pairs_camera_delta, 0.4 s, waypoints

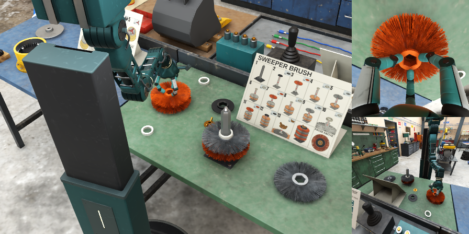R -27 -125 1870, 7 74 66, -49 60 -62, 41, tips 0 -27 150, 25 15 151, -26 15 151. Base. Camera 1217, -7 -74 -66

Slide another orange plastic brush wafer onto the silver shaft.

position x=+32 y=-30 z=-77 rotation rx=+1.0 ry=+8.7 rz=+8.2 grip=-15 thumb thumb_x=+0 thumb_y=+26 thumb_z=-13 index index_x=-34 index_y=-20 index_z=-22 middle middle_x=+35 middle_y=-20 middle_z=-23
